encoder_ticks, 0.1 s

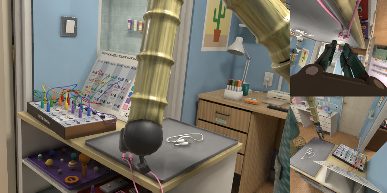R joints 137 -5 31 131 -86 -81 -7, 562 -173 885, 36 -82 -45, 92 40 1, 22. Torso joints 535. Base. Camera 329 594 1217, 25 -94 -23, -96 -27 8
3606,1991,2400,3541,1068,1129,1964,22,535,0,0,2048

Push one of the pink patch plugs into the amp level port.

3604,1993,2399,3541,1067,1132,1962,14,535,0,0,2048
